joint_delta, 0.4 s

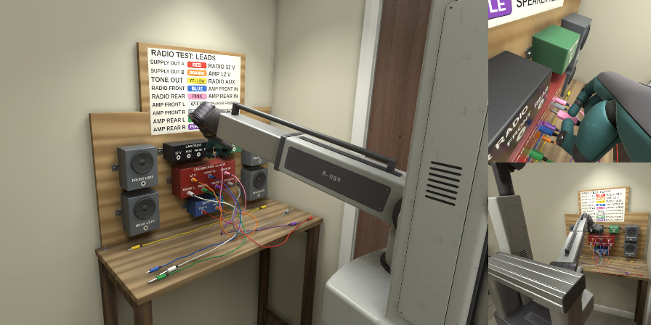R joints -18 102 213 -40 -86 102, 804 122 1142, 38 7 -92, 19 -98 0, 0, tips 19 37 105, 19 56 103, 7 32 69, -8 28 63, -17 31 55. Torso joints 679. Base. Camera -273 644 1419, 83 -50 -24, -51 -86 2

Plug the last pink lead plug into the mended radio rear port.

R502501500504506497501t502514490i503487491m500500501r499500500l501500501 B500500500
